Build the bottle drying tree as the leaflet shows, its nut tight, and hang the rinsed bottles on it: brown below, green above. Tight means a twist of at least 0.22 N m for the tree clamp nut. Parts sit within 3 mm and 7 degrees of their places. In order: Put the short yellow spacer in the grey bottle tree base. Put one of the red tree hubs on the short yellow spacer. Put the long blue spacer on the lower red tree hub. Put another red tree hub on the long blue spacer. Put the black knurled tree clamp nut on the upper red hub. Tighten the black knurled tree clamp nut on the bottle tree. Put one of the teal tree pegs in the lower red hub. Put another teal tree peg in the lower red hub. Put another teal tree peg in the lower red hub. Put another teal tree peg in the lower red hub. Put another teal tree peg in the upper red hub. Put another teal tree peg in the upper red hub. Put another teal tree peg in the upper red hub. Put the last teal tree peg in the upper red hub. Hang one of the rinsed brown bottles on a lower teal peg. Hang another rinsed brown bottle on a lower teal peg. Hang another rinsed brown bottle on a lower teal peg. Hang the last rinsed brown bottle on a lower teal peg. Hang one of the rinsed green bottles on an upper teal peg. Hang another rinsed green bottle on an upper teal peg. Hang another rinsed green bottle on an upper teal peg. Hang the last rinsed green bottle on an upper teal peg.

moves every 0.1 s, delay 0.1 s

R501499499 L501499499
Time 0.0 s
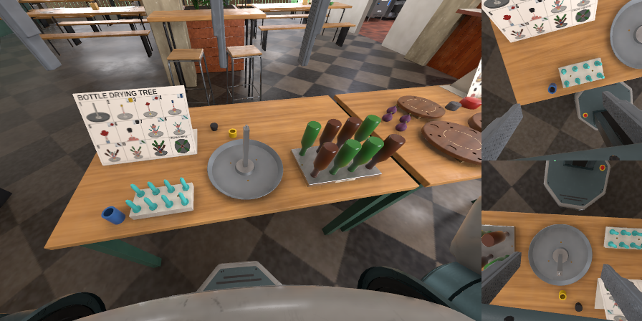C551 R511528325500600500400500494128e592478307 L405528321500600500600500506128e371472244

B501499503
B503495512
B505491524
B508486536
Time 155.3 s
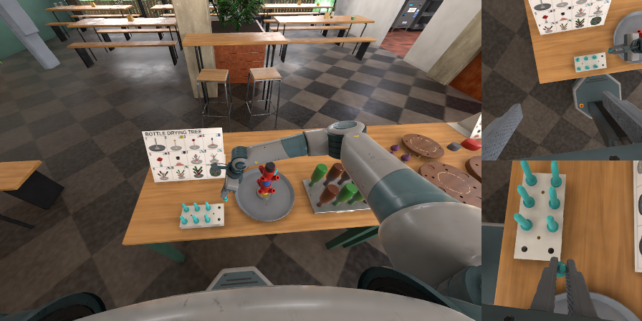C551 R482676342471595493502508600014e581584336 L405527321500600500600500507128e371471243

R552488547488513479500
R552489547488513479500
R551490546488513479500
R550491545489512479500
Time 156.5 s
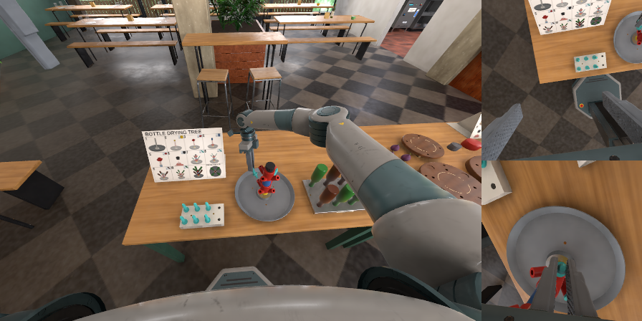C551 R516670373512594468540525588014e566575341 L405527320500600500600500506128e371471243

hold
R502503497
R503506494
R505509492501500501500
R507510492
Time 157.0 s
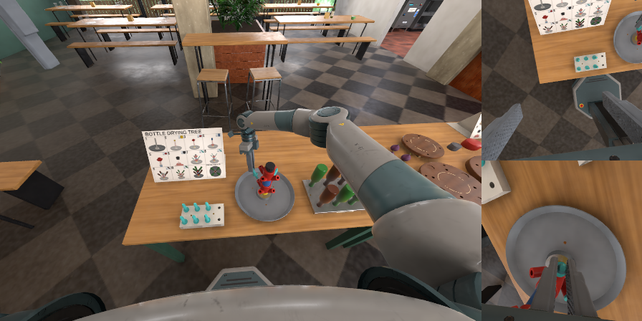C551 R516671372512594468540525588014e566575340 L405527320500600500600500507128e371471243

R509512491
R510513491
R510514491
R508511492
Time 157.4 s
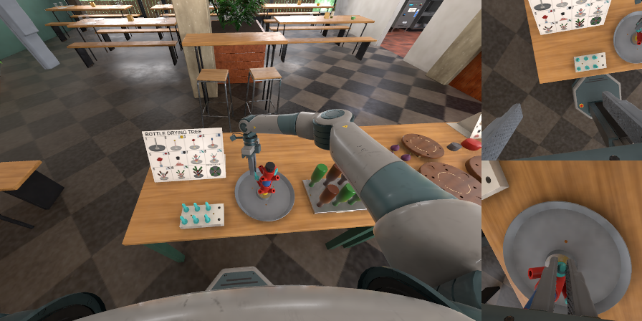C551 R518675370511594469540525588014e570577340 L405527321500600500600500506128e371471243

R506507495
hold
hold
R502501498500500500516
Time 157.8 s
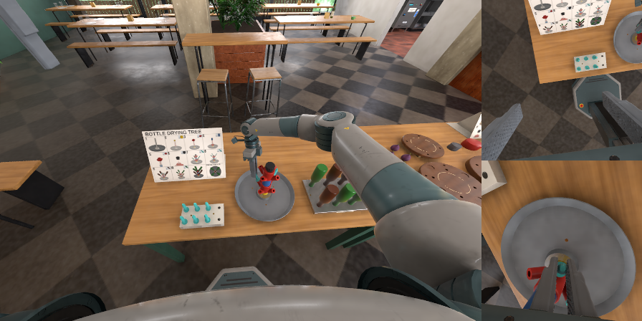C551 R520678369511594469540525588014e572578339 L405527321500600500600500507128e371471243

R502500499
R501499499
R500496500
R497493502
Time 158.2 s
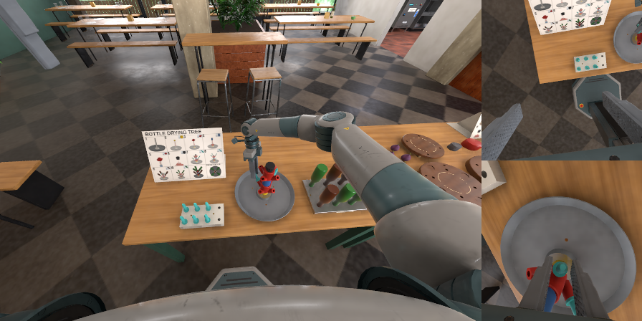C551 R520678369511594468540525588030e571579339 L405527321500600500600500506128e371471243

R494490505
R489482510
R484476512
R480475508500497502500
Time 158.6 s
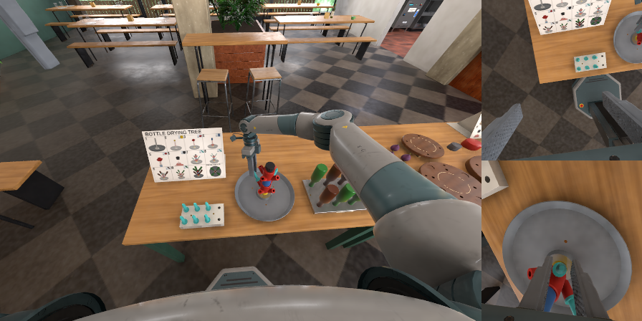C551 R518674371511594468540525588030e570577340 L405527321500600500600500506128e371471243

R476480500500493504500
R472487486501486509500
R465493473502480513500
R461498463502476516500
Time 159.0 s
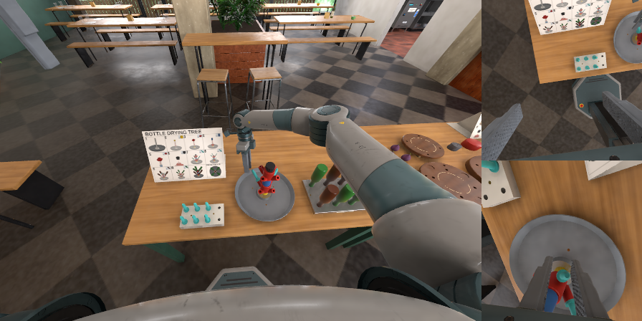C551 R510669370509595470530526592030e566574341 L405527320500600500600500507128e371471243

R458501457502474518500e507503499
R458504454502472518500e505507498
R458505452502472519500
R458506451502471519500
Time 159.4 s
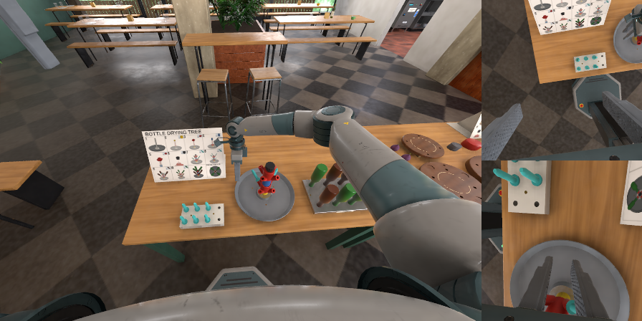C551 R496669358499597474497526597030e569574341 L405527321500600500600500506128e371471243

R458506450502472519506
R459506450502471519500
R459506449502472519500
R460506449502472519500
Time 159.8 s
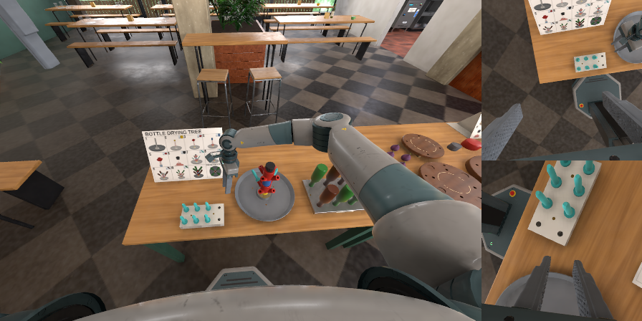C551 R482671343488596474462519591036e569579339 L405527321500600500600500507128e371471243

R461507450502472519500
R464506454502475517500
R469505460502478515500
R477503469501484511500
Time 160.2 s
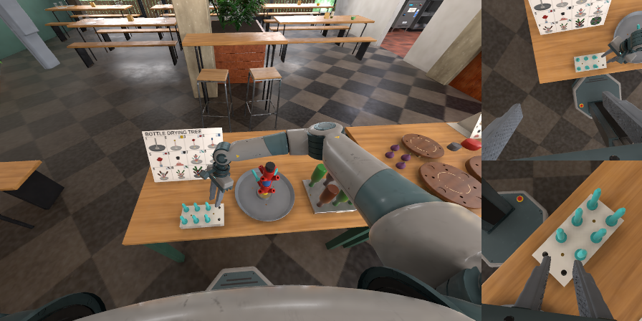C551 R470674327477593472435507575036e567586338 L405527321500600500600500506128e371471243

R485501479501489508500
R492500488
R497500494500497502500
hold
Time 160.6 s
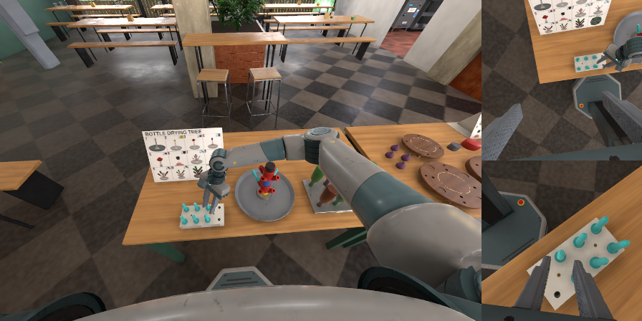C551 R464675321473591470425500567036e564590336 L405527321500600500600500507128e371471243

hold
hold
R500503497
R499508495
R496517492
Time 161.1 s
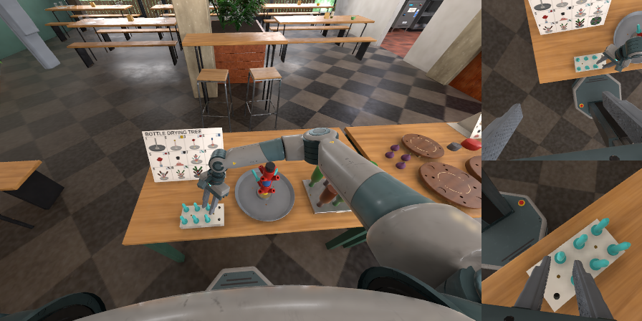C551 R464675320473591469425500566036e564590336 L405527321500600500600500507128e371471243

R494524490
R492529488
R492529488500500501500
R494523491
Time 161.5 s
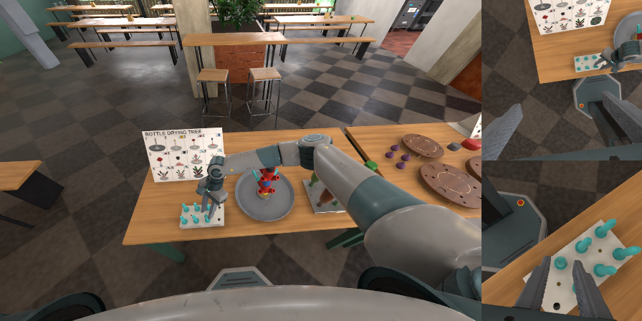C551 R462683318474591469425501566036e561595334 L405527321500600500600500507128e371471243

R497516493
R498508496
hold
hold
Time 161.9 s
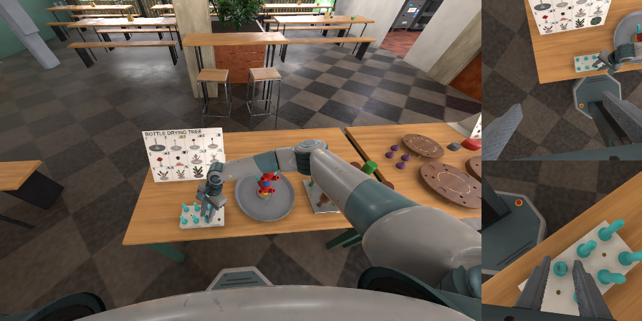C551 R460688316473591469425500566036e559599332 L405527321500600500600500507128e371471243

R501500499
R501499499500500500464
hold
R501499499
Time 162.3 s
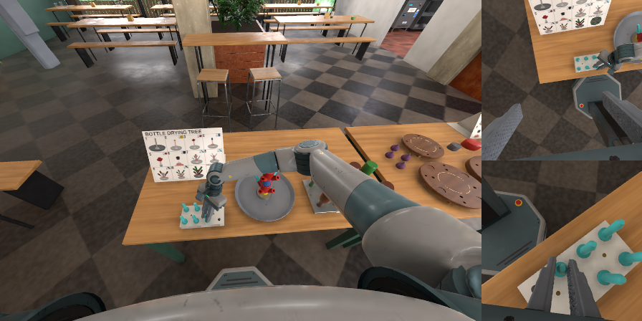C551 R460689316473591469425500566014e559599332 L405527321500600500600500506128e371471243

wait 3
R501493499e499493503
R502485499
R503473500
R507464501501499501500
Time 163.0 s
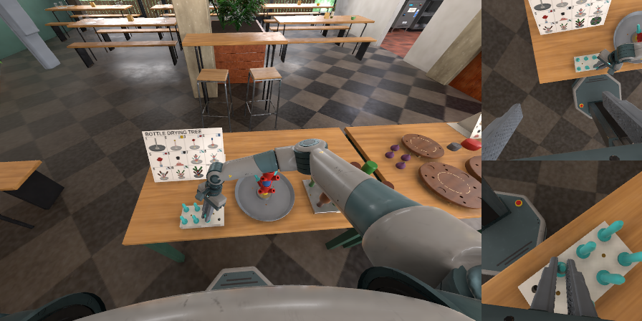C551 R460687316473591469425500566014e559598333 L405527321500600500600500506128e371471243

R518456504503498502500
R531452507505496504500
R544452511507495506500
R552454513508494508500
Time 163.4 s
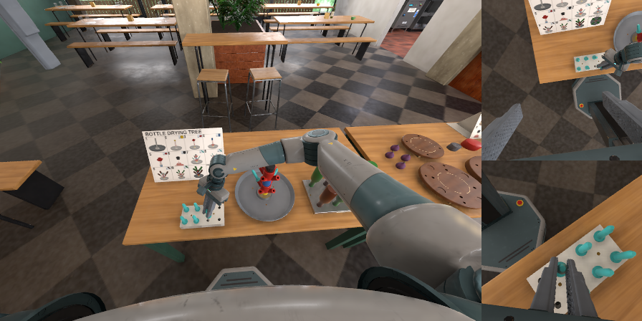C551 R465675317472591471424497565014e566590336 L405527321500600500600500506128e371471243

R558457515509493509500
R560460515509493509500
R563466516510492509500
R566475516510492509500e578478476
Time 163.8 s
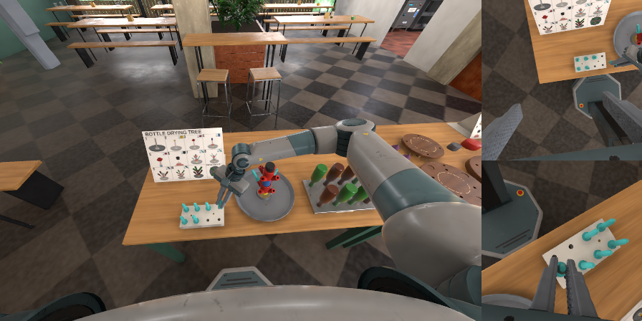C551 R481661322465591478421483558014e588581336 L405527321500600500600500506128e371471243

R569485517511492509500e579481469
R570493518512492509500
R570502518512492509500
R570508518513492509500
